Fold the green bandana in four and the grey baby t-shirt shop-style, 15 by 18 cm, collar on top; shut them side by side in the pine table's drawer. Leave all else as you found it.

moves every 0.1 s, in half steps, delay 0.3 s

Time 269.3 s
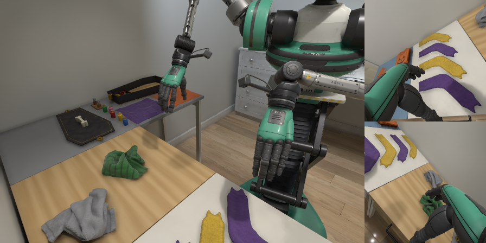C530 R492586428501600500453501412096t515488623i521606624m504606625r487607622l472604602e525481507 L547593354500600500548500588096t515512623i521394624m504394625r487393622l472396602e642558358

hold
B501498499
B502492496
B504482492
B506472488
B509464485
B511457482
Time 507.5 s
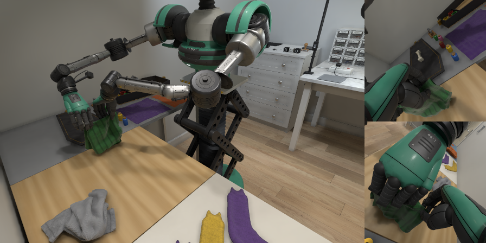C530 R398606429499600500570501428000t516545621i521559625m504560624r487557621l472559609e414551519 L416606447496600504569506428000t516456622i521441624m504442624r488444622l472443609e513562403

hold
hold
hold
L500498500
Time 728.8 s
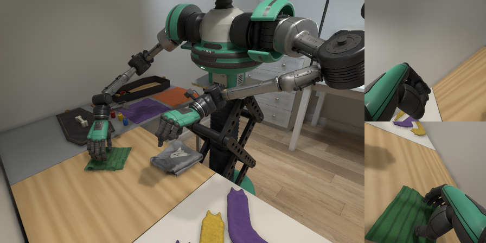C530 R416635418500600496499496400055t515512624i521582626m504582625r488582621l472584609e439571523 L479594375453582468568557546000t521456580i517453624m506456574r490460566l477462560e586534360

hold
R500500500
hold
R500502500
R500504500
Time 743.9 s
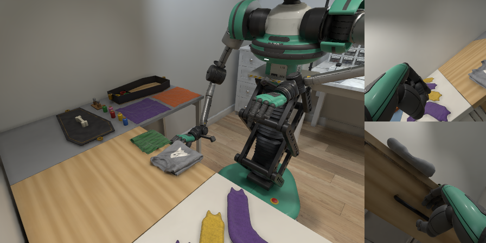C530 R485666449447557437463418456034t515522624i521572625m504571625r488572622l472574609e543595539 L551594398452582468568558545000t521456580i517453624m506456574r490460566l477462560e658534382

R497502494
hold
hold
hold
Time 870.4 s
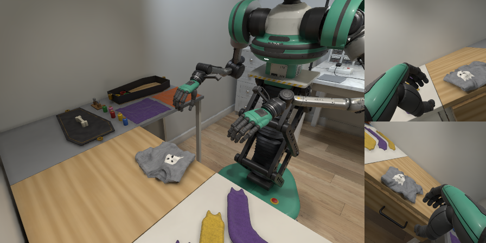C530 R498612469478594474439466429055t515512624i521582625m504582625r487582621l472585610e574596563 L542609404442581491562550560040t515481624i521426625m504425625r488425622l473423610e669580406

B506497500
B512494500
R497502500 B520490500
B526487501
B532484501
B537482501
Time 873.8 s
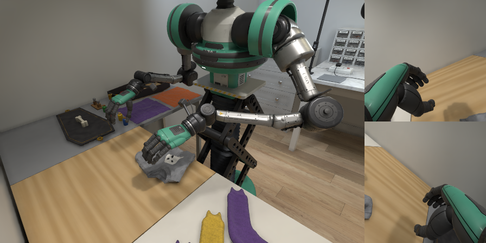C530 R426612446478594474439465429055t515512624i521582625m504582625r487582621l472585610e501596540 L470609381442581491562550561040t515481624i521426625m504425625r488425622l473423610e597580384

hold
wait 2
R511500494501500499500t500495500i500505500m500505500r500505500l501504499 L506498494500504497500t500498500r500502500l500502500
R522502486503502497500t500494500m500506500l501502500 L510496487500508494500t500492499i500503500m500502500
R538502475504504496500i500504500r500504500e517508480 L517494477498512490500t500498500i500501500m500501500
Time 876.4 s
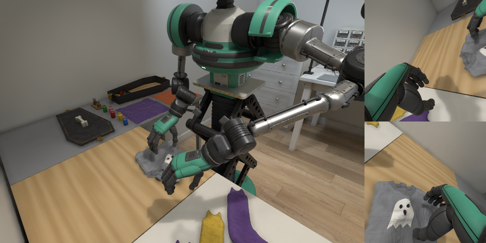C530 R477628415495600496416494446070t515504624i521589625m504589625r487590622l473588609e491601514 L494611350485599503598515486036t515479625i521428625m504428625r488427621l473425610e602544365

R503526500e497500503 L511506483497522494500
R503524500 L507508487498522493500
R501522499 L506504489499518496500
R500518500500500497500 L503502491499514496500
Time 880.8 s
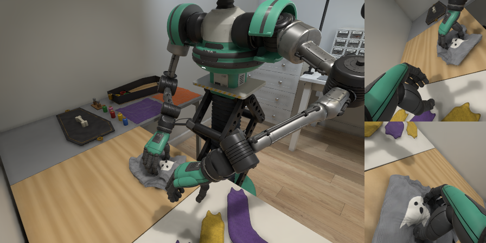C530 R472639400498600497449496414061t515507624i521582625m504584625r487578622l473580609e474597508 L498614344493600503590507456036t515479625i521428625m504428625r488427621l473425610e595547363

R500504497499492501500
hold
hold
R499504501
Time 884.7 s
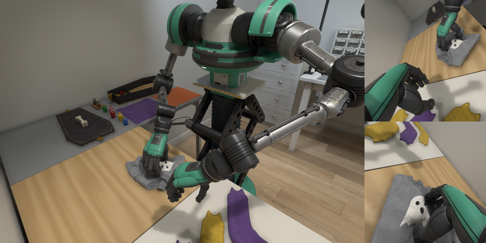C530 R473639398499600497465496407061t516506624i521581625m504583625r488577622l473579609e469595508 L498614344493600503590507456036t515479625i521428625m504428625r488427621l473425610e595547363

R497502492499482499500
R497502492499482501500
R497502492499482501500
R497502492499482501500
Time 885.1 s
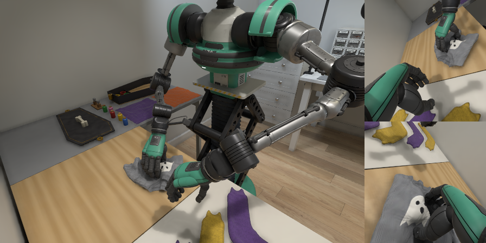C530 R472639397499600496476496403061t516507624i521581625m504583625r487577622l473579609e465593507 L498614344493600503590507456036t515479625i521428625m504428625r488427621l473425610e595547363

R497502492500482500500
R497502492500482500500
R497504492500482500500
R497502492499484499500
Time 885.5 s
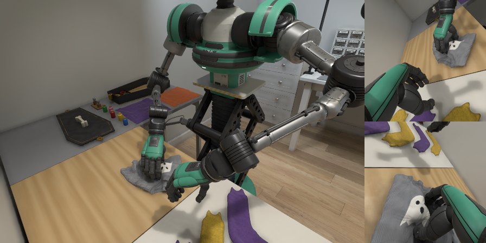C530 R472639395499600496488496401061t516506624i521581625m504583625r487577622l473579609e462591506 L498614344493600503590507456036t515479625i521428625m504428625r488427621l473425610e595547363

R497502492499484499500
R497502492500482500500
R498502490499482501500
R498502490499482501500
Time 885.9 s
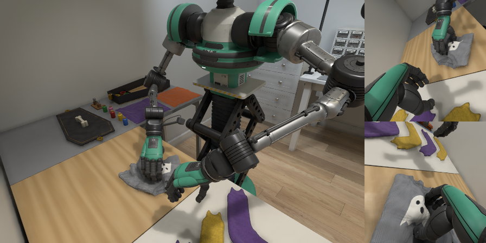C530 R472639394500600496500496400061t516507624i521581625m504583625r487577622l473579609e459589503 L498614344493600503590507456036t515479625i521428625m504428625r488427621l473425610e595547363

R500502492499482499500m500499500
R500502492499482499500
R498502490499482499500
R498502490500482500500t499503500l500499500
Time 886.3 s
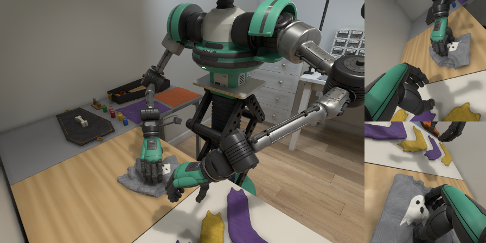C530 R472639392500600496512496401061t516507624i521581625m504583625r487577622l473579609e457587501 L498614344493600503590507456036t515479625i521428625m504428625r488427621l473425610e595547363

R500502492500482500500
R500502492500484500500r500499500
R500502492499484499500i500499500
R501502490497482500500
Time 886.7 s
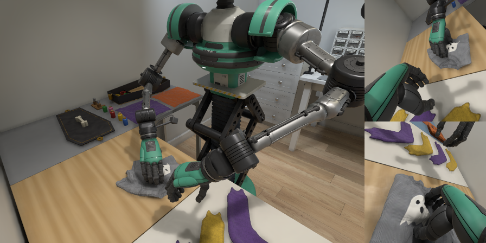C530 R472639390501600496524496403060t516507624i521581625m504582625r487577622l473579609e455585498 L498614344493600503590507456036t515479625i521428625m504428625r488427621l473425610e595547363

R501502490497482500500
R500502489500482500500m500499500
R501502490500482500500
R501502490500482500500l500499500
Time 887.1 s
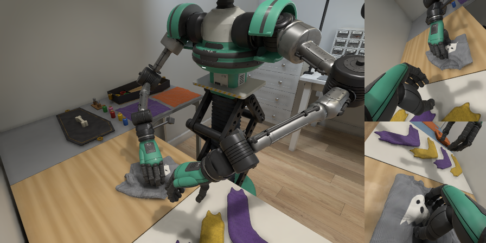C530 R472640388502600496535496406059t516508624i521581625m504582625r488576622l473579609e454583495 L498614344493600503590507456036t515479625i521428625m504428625r488427621l473425610e595547363

R503502491499484499500t499502500i500499500r500499500
R501502493499486499500
R500502494499490499500
R500502494500492500500t499503500
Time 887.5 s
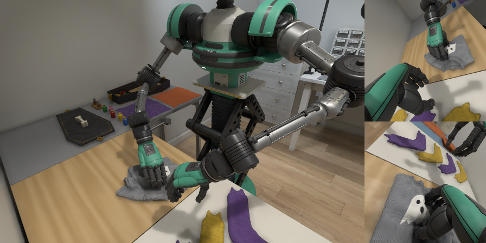C530 R472640386502600497546496411058t516508624i521580625m504582625r488576622l473578609e453582491 L498614344493600503590507456036t515479625i521428625m504428625r488427621l473425610e595547363

Rm500499500
hold
R500502500r500499500l500499500
hold
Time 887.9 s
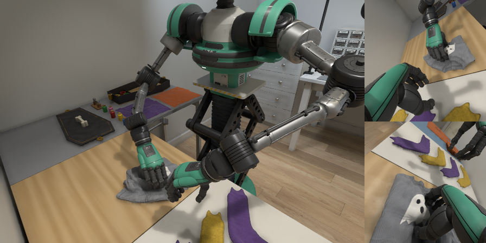C530 R472640385502600497552496415057t516508624i521580625m504582625r488575622l473578609e454581489 L498614344493600503590507456036t515479625i521428625m504428625r488427621l473425610e595547363

Ri500499500
R500500500
R500498500 L500500503
R500494500t500503500 L503502508
R500488500m500499500 L504504513
R500482500r500499500l500499500 L507504518
R500480500t500502500i500499500m500499500 L509504523500502500500
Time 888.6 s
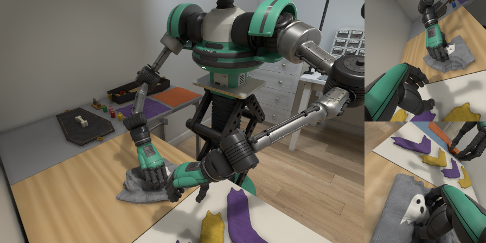C530 R472639385502600497553496415056t515509624i521579625m504581625r488575622l473577609e454581488 L498614344493600503590507456036t515479625i521428625m504428625r488427621l473425610e595547363

R500480500t500506500i500496500m500498500r500499500l500498500 L510506527
R500482500t500513499i500493499m500496499r500499500 L510508530500502500500
R500482497500504500500t499502500i500499500m500498500r500503500l499503500 L509508534500502500500
R497484494500508500500t500503500i500498500m500498500r499500500l499500500 L512508537
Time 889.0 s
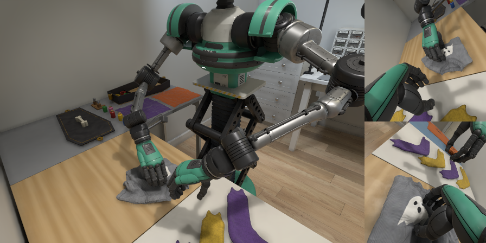C530 R472637385502600497553496415053t516512624i521579625m504580625r488574622l473576609e453580489 L500615347494600503590507456036t515479625i521428625m504428625r488427621l473425610e597547364

R493484493501510501500t500497500i500503500r500503500l500503500 L513508544
R489484489501512501500t500499500 L515510551
R487484482503512500500i500502500e494488486 L513510555500502500500
R484486479503512500500 L512510556
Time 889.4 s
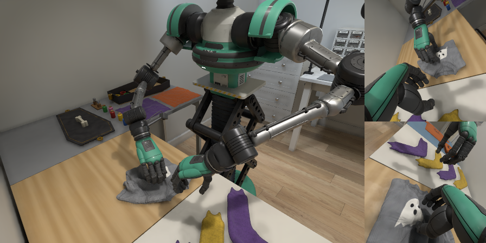C530 R472633385502600497551496414043t515518624i521575625m504577625r487575622l472577609e452579489 L502616354494600503589507455036t515479625i521428625m504428625r488427621l473425610e600546365

R484486476503512503500 L511512555
R483490475503514503500 L508512552
R484492473501514501500t500504500i500496500m500496500r500496500l500496500 L505512549t500501500i500499500m500499500r500499500l500499500e504494501
R484496473501514501500t500505500i500498500m500499500 L501514542500502500500
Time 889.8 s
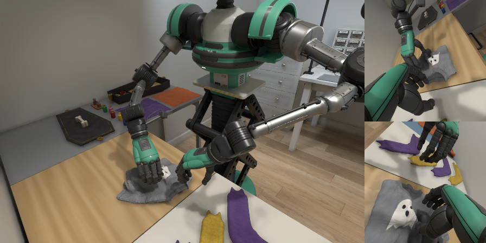C530 R469630381501600498544498410044t515518624i521577625m504576625r488577622l473579609e451578486 L504618364494600503589507454036t515479625i521428625m504428625r488427621l473425610e605545366

R485496472501514501500t500501500m500499500r500498500 L493514535
R487500468501516501500t500502500i500499500m500499500r500499500 L489518534
R487502462501516501500t501509498i500495499m500496499 L483520534
R488504461503518500500t500501500i500499500m500499500 L479522533
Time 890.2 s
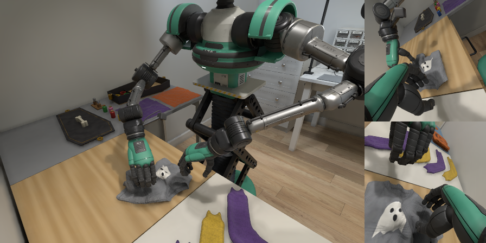C530 R466629376500600500535500406039t515520624i521574625m504574625r488574622l473576609e452576482 L505621374494600503588507454037t515479625i521427625m504427625r488426621l473424610e606544367

R488504461503518500500t500507499i500496500m500498500 L478522531
R491506463501518501500t499495501i500501501m500501501 L481522526
R494508472501516501500 L483522520
R496510482501514501500 L490522513
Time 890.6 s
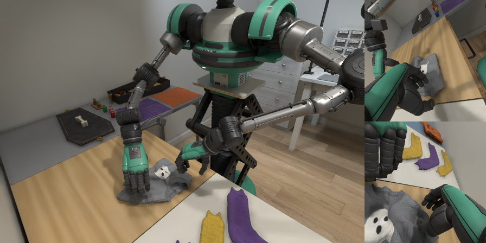C530 R463629369500600502524502403031t516526623i521571625m504572625r488573622l473575609e455574475 L502625381494600503588507453038t515480625i521427625m504427625r488426621l473424610e603547366

R497512492501510501500 L496522507
R500514497 L500522503
R500516500 L500520500
R499520501 L500516500
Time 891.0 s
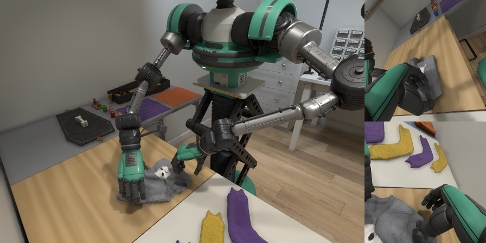C530 R462631363500600504513504401036t515522624i521572626m504572626r488573622l473575609e459572469 L499630385494600503588507453038t515480625i521427625m504427625r488426622l473424610e599551366

R499516501 L500514500
R500512500 L500510500
R500506500 L500506500
hold
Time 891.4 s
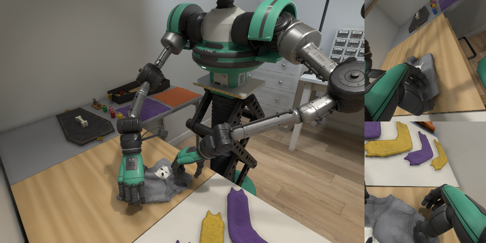C530 R461634363500600504511504401036t515521624i521572626m504573626r488573622l473575609e461572468 L499634385494600503588507454038t515480625i521427625m504427625r488426622l473424610e598553366

R501500501
hold
hold
R500502500 L500500500t500498500i500502500m500502500r500502500l500501500
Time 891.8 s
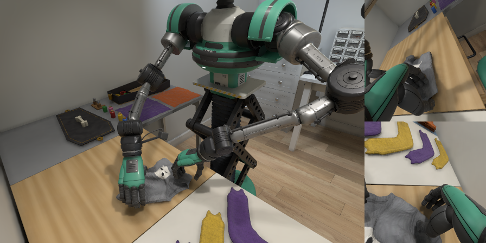C530 R461636363500600504511504401036t515521624i521572626m504573626r488573622l473575609e461573468 L499635385494600503588507453038t515480625i521427625m504427625r488426622l473424610e598553366

R499504499 L501504499501500501500t500495499i500501500m500501500l500502500
R501506499 L503508500503500503500t500498500i500501500m500502500l500500499
R501508499 L504510499503500506500l500501500
R500510500 L504512499503500506500l500501500
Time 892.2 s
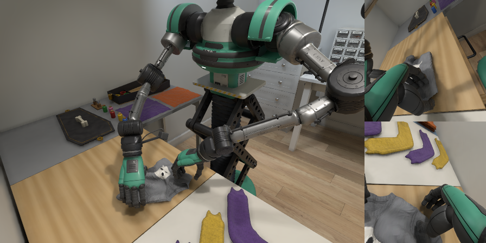C530 R462636363500600504511504401036t515521624i521572626m504573626r488573622l473575609e461573468 L499635385494600503588507453036t515479625i521428625m504428625r488427621l472424610e598553366

R499510499 L504512499503500506500t500501500
R499510499 L501510499503500506500
R500510500 L501510499501500504500
R501510501 L501510499
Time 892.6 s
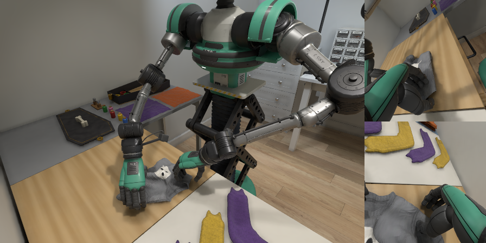C530 R462638363500600504511504401036t515521624i521572626m504573626r488573622l473575609e462573467 L499638385490599505588511454034t515477625i521428625m504429625r488428621l472426609e599554367

R501508501 L500508500
R500506500 L500508500
R500506500 L500506500
R500508500 L501506501
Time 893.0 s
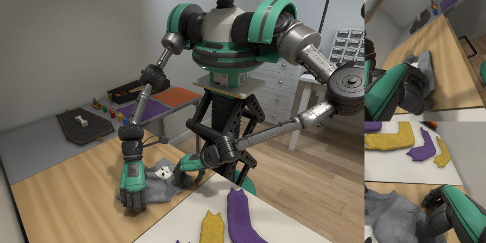C530 R462640362500600504511504401036t515521624i521572626m504572626r488573622l473575609e463573466 L500640385488599506588514454034t515478624i521428625m504429625r488428621l472426609e599555368

Ri500501500
Lm500499500
Ri500502500m499501500
hold
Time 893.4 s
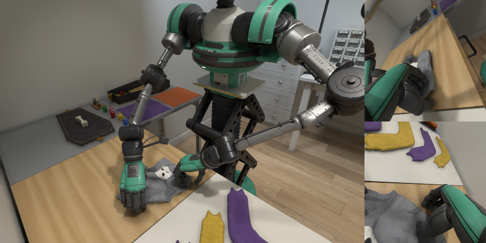C530 R462640362500600503511503401035t515521624i521571625m504572625r488573622l473575609e463573466 L499640385488599506588514454035t515478624i521428625m504429625r488428621l472426609e599556368

Rt501501500i500503500 L500506500t501499500m501500500
Ri500503501m500501500 Li500501500
hold
Ri501503501
R499508504t500501500i500502500r500496500l500496500 Lt500499500i500499500r500503500l500503500
Rt500506499i500498500m500499500r500494500l500494500 L497506503t500494499i500502500m499501500r500505500l500505500
R499508507t501511498i500495499m500497499 Lt501489498i500505499m499503499
R499508507t501516496i500491498m500496499 L496506504t501483496i500509498m500504499
R499508510t501512497m500496499r500498500l500498500 L494506503t501487497m500504499r500502500l500502500
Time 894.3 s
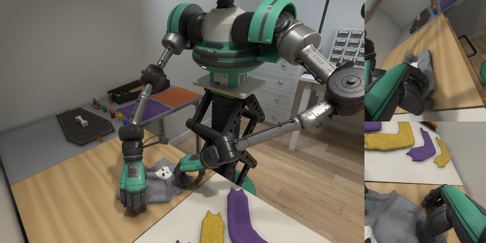C530 R462640362500600503511503401035t515522624i521572625m504573625r488571622l473573609e463573466 L499640385488599506588513454035t515478624i521428625m505428625r488430621l472428609e599556368

R499506510t501511497i500493499m500496499r500498500 L494504503t501489497i500507499m500504500r500503500l500503500
R499504510t501508498i500495500m500496500r500497500l500497500 L497502503t501492498i499506499m500504500r500503500l500503500
R499504507i500496500m501496500 L499502501t500494498i499506499m500504500r500503500l500503500
R499504507t500504499i500496499m501496500r500497500l500497500 L499504501t500495499i500506499m500504500r500503500l500503500
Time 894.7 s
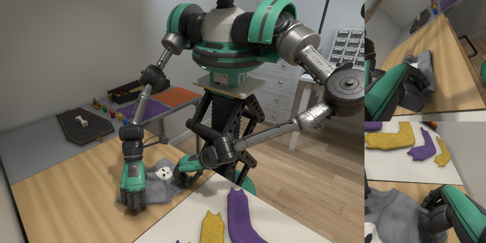C530 R462641363500600503511503401014t516537621i521563623m504568624r488566622l473568609e463574467 L498641385488599506588514454012t516462621i521436624m504433624r488434621l472432609e598556368

R499504507t500504499i500495499m500496500r500497500l500497500 L496504501i500505499m500503500r500503500l500504500
R499504507t500504499m500497500r500497500l500497500 Lt500496499i500505499m500503500r500503500
R499504507t500504499i500495499m500497500r500497500l500497500 L499504501t500495499i500506499m500503500r500503500l500503500
Rt500505499i500494499l500497500 L499504501
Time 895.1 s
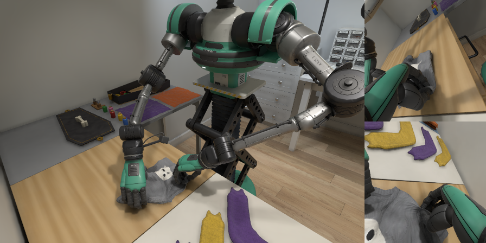C530 R461641364500600503511503401003t517543619i521560623m505563623r488563622l473565609e462574468 L498641386487599506588514454001t517455619i521440623m504438624r488438621l472436609e597557368

Rm500498500r500498500 Lt500494498m500503499r500502500l500502500e496496496
Rt500506498i499493498m500498499r500498500l500498500 Lt500494498r500502500l500502500
Rt500507498m500497500r500498500l500498500 Lt500497499m500502500
Ri500492498r500498500 Lt500499500i500504499m500501500
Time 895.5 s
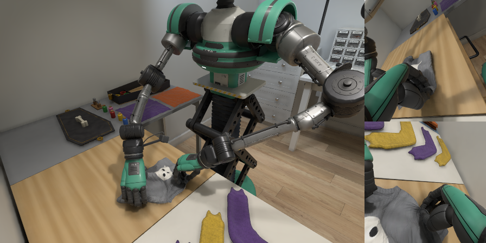C530 R462641365500600503511503401001t517544620i521559624m504560624r488560622l473561609e462575469 L497641386487599506588514454000t517456620i521441624m504441624r488442621l472439609e597557368

Ri500492498 Lt500500501i500503500m500501501l501501500
R497506503m500497499r500498500l500498500 Lt499502501i500502500r500501500
Rt499506498 Lt499502501i500501500m500500501l500501500
Rt499503499i500494498 Lt499503501r500502500l500502500
Rt499501500i500495499m500498500r500499500 Lt500503501i500499500
Rt499500500m500499500 Lt500503501i500499501
Rt499499501i500496500l500499500 Lt500503501
